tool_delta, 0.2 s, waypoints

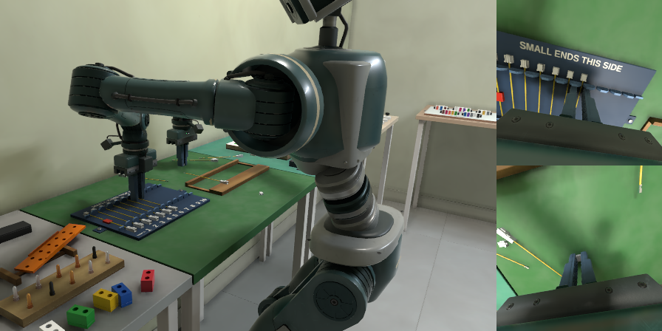R -212 434 1375, 0 100 -1, -48 -1 -87, 9. L -282 426 1038, 0 100 -1, 49 1 87, 11. Base. Camera 446, 1 30 95, 100 -4 0

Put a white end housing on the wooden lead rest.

R500501502499500500491 L500501499500500500501 B500500500
